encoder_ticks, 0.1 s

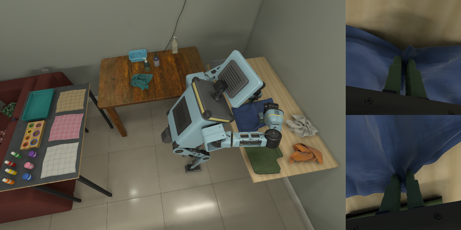R joints 132 21 -107 88 -79 77 -25, 546 -84 881, 1 1 -100, 100 -2 1, 10. L joints 122 29 -94 91 91 -87 -29, 549 134 879, 0 1 -100, 100 -1 0, 9. Torso joints 363. Base. Camera -279 -735 2207, 7 55 -83, 98 -18 -4
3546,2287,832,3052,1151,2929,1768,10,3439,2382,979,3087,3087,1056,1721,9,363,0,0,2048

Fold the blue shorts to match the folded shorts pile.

3566,2286,845,3049,1164,2953,1766,5,3459,2380,993,3086,3099,1032,1722,6,362,0,0,2048
